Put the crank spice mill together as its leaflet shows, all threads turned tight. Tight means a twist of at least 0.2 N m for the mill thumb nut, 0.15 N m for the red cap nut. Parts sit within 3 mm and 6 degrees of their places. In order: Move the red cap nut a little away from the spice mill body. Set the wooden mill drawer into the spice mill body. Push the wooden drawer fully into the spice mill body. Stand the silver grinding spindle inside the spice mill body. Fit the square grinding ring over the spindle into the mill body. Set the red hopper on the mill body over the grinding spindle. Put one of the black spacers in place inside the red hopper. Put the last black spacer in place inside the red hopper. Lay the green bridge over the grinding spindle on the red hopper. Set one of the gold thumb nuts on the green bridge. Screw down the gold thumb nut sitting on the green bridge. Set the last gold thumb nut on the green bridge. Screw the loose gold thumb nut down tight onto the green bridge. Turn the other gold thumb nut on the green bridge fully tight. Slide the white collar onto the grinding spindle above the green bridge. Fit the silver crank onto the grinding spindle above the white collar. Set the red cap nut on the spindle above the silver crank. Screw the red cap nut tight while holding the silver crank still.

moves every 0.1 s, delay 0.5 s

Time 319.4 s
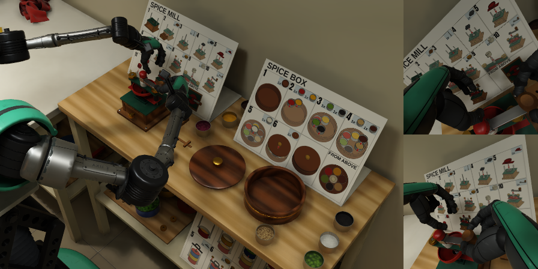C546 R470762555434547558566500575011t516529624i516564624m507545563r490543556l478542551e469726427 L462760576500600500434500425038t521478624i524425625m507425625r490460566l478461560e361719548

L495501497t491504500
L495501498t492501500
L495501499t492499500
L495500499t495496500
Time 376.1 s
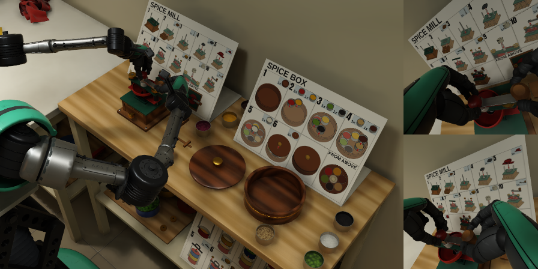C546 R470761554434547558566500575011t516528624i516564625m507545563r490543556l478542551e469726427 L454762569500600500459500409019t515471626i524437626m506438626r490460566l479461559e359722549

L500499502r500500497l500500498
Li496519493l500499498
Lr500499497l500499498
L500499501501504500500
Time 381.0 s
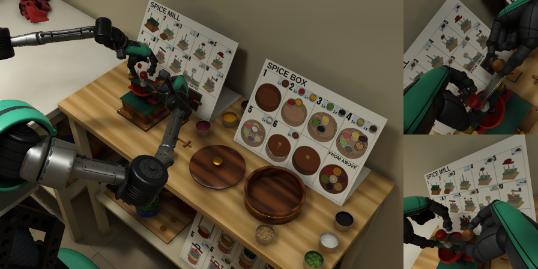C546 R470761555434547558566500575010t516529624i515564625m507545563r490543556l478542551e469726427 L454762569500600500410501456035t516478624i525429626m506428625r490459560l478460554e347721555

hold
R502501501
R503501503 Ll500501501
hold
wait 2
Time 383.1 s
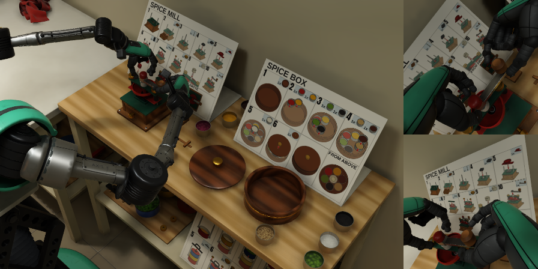C546 R471762555434547558566500575030t515516624i515578625m507544569r490540561l478540555e469726428 L454762569500600500410500456034t515478624i524429626m506429625r490459566l478461560e347721555

Rr500500502
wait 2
R505496495 L500491500
R511492490t500497500i500503500m499500501 L498481500499500500500t500503500i500497500m500497501
R519489482500501500500t500492500i500509500 L492474504497498498500t500508500i500492500m500491501
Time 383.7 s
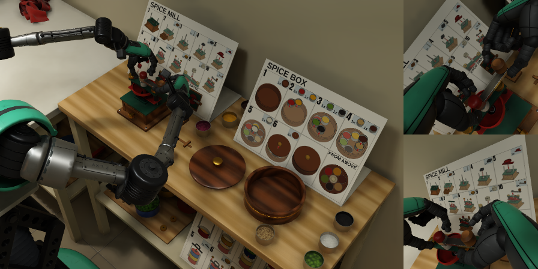C546 R471762555434547558566500575031t515515624i515578625m507544574r490540566l478539560e469726428 L454762569500600500410500456034t515478624i524429626m506429625r490459566l478461560e347721555

R522490477499502499500t500490500i500511500 L483477509495495496500t500513500i500487500m500486500
R522498469495504496500e509482473 L472490517493491493500t500515500i500486500m500485500
R520508465492507493500e511475470 L463504522490489490500
R519516461491509492500e509472468 L458514525489488489500
R517519461491509492500 L458515525489488489500
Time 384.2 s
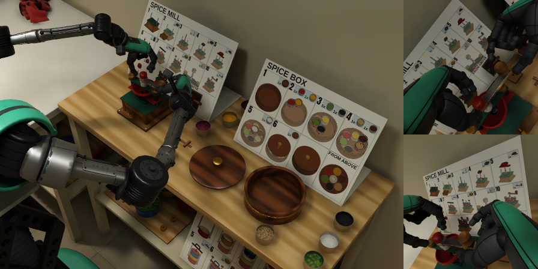C546 R474760553434547558566500575033t515514624i515580625m506544574r490540566l478539560e469726426 L454757569500600500410500456037t515479624i524427626m507427625r490459566l478461560e347720555

R517518461490509491500 L459514524489488489500
R517519462490509491500 L459516523489488489500
R516516467492508493500 L459516523489487489500e453501495
R512513474493506495500 L459515524489487490500
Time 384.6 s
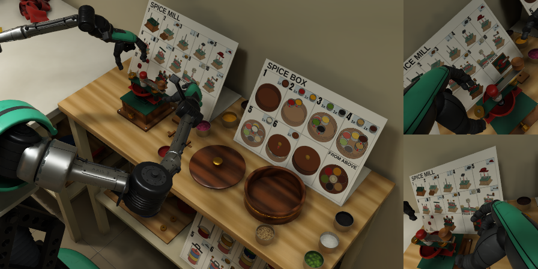C546 R483761540442555559572501570046t515505624i515589625m506544574r490540566l478539560e472720416 L443755576512599490417504445068t515495624i524412626m507411626r490459566l478461560e336721558

R507507485496503497500 L459515524489488489500
L459515524489488489500
L458516524489488489500
L460515523489488490500
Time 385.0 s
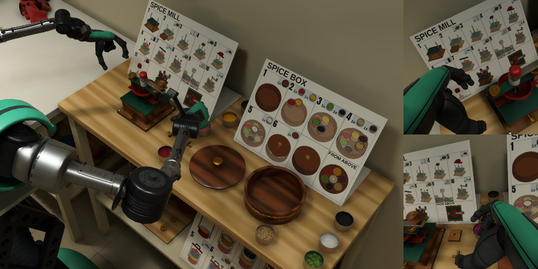C546 R491770523458570558581500559047t515505624i515589625m506544574r490540566l478539560e473710403 L425761586532592478430507429070t515496624i524411626m507411626r490459566l478461560e311725557

L465513519490489491500
L473510514492492493500
L484506509496495496500
hold
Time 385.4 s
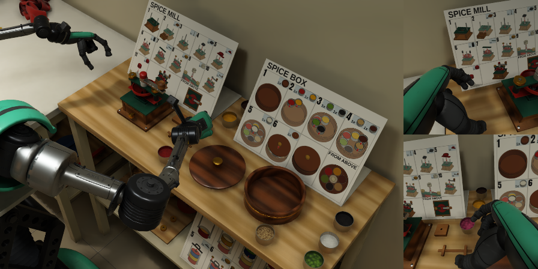C546 R493772520461573556582500557047t515505624i515589625m506544574r490540566l478539560e473710400 L410767595549582471444504417070t515496624i524411626m507411626r490459566l478461560e295724554

hold
hold
hold
hold
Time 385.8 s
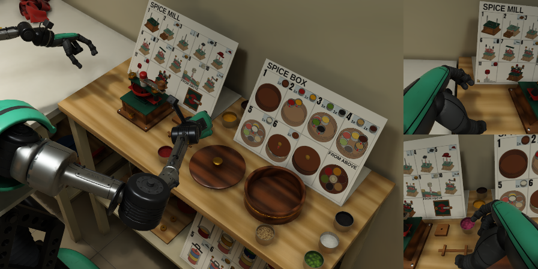C546 R493772520461573556582500557047t515505624i515589625m506544574r490540566l478539560e473710401 L399771601560573469454500411070t515496624i524411626m507411626r490459566l478461560e288721551

hold
hold
hold
hold
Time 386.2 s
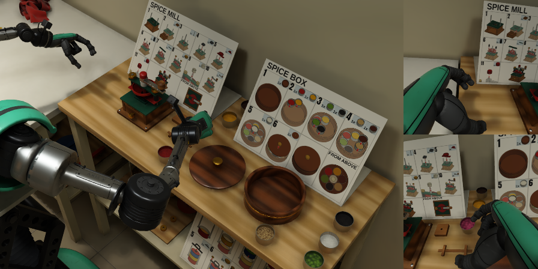C546 R493772520461573556582500557047t515505624i515589625m506544574r490540566l478539560e473710401 L399771602561573469455500411070t515496624i524411626m507411626r490459566l478461560e288721551

hold
hold
hold
hold
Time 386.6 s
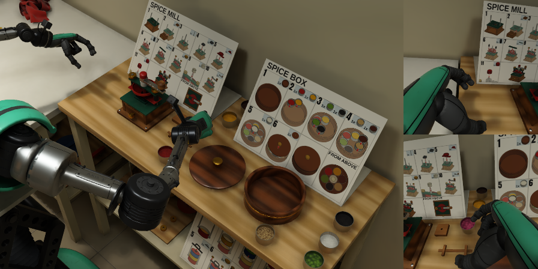C546 R493772520461573556582500557047t515505624i515589625m506544574r490540566l478539560e473710401 L399771602561573469455500411070t515496624i524411626m507411626r490459566l478461560e288721551

done
